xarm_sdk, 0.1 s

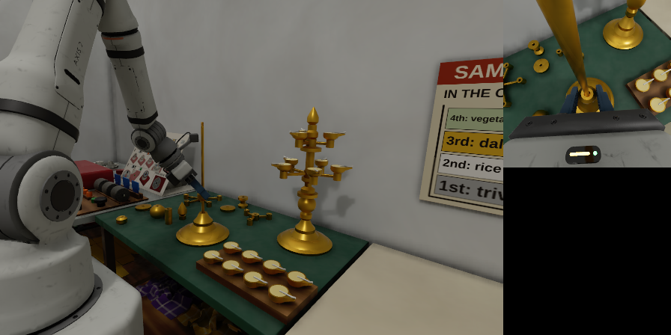R 504 137 133, 57 -30 -76, -47 -88 0, 33. Camera -26 -439 369, 78 59 -20, 61 -79 3
arm.set_servo_cartesian([503.6, 136.9, 133.0, 179.8, -40.2, -27.8])
arm.set_gripper_position(255)

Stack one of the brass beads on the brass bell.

arm.set_servo_cartesian([503.7, 137.0, 103.8, 180.0, -40.1, -27.9])
arm.set_gripper_position(159)
